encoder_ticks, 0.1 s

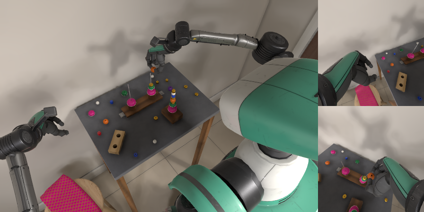R joints 102 32 -79 91 -107 74 -114, 594 -18 187, -14 30 -95, 99 2 -14, 8, tips 18 29 106, 18 62 108, 7 43 68, -10 41 60, -22 41 54. L joints 63 87 -37 98 105 -64 17, 527 390 221, 1 -42 -91, -100 0 -1, 13, tips 15 -27 124, 15 -66 125, 6 -44 74, -10 -40 66, -22 -39 59. Torso joints 191. Base. Camera 39 348 841, 48 -34 -81, -59 -81 -1
3208,2416,1154,3088,835,2888,751,8,18,29,106,18,62,108,7,43,68,-10,41,60,-22,41,54,2766,3040,1630,3164,3243,1325,2241,13,15,-27,124,15,-66,125,6,-44,74,-10,-40,66,-22,-39,59,191,0,0,2048

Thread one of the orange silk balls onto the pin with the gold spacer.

3214,2390,1152,3059,829,2890,759,6,17,30,106,18,59,107,7,43,68,-10,40,61,-21,40,55,2766,3040,1630,3163,3243,1324,2241,13,15,-27,124,15,-66,126,6,-44,74,-10,-40,66,-21,-40,59,191,0,0,2048
